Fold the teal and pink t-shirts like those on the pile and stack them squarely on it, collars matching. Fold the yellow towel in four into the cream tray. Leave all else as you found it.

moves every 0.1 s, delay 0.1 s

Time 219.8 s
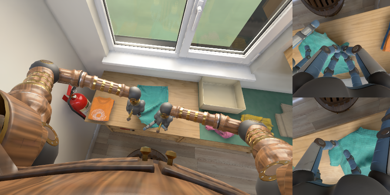C562 R535752325500600500465500593030t500475679i644500660m500524679r354500657e623646282 L487730339499600500409499459004t500512679i511497679m501489679r486500679e395612338

R500504499e497499505
R500505499e497499505
R501505500e497501502
R501504499
R500504499500500500500
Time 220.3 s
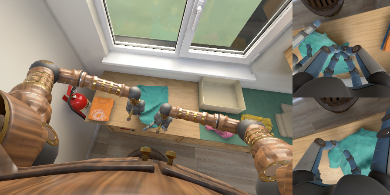C562 R535755325500600500464500593030t500475679i644500660m500524679r354500657e622646282 L487730339499600500409499459004t500512679i511497679m501489679r486500679e395612338

R500505499
R500505499
R501504499
R500503498
R500502498
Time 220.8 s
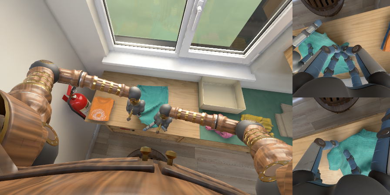C562 R535757325500600500464500593030t500475679i644500660m500524679r354500657e621647282 L487730339499600500409499459004t500512679i511497679m501489679r486500679e395612338

R500502499
R500503499
hold
hold
Rm500502501
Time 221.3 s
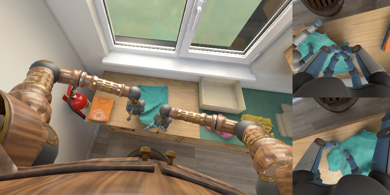C562 R534759325500600500464500593029t500475679i644500660m500524678r354500657e620647282 L487730339499600500409499459004t500512679i511497679m501489679r486500679e395612338

R501501499t500505500m500497501
R500501500t500506500m500496501
R500502501t500506500
R500502501t500506499m500496500
R500502501t500506500m500496501
R500501501t500505500m500496501
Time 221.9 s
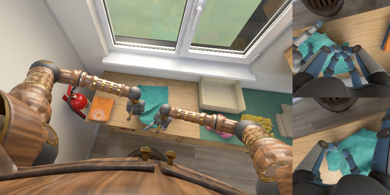C562 R534759327500600500464500593012t500484679i644500660m500516678r354500657e620647282 L487730339499600500409499459004t500512679i511497679m501489679r486500679e395612338

R500501501t500505500m500497501
R499502501t500506500m500496501
R499502501t500505500m500496501
R499501501t500505500m500496501
R500502501t500507500m500495501
